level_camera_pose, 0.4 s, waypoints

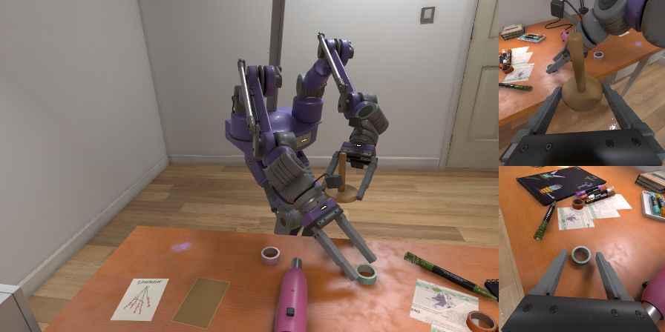R 186 440 486, 54 61 -59, -74 0 -68, 56. L 198 380 680, -50 51 -70, -81 0 59, 79. Camera 464, -3 40 91, 100 7 0
R546610372554561441426500432056 L549595420450551430419500559079

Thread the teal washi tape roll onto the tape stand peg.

R548612370553561441426499433056 L549595420450550430419500559069
